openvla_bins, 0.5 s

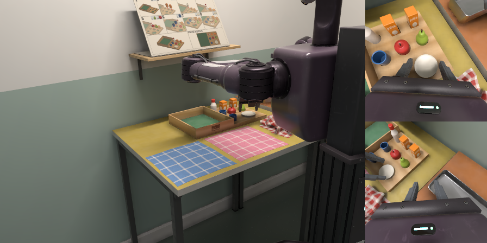R 450 -185 1610, -59 70 40, 19 -36 91, 41. L 326 -65 1490, 6 52 85, 100 -5 -4, 70. Base. Camera 539, -6 -93 -35

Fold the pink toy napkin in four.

128 128 128 128 128 128 94 76 117 82 126 141 133 142 128 128 128
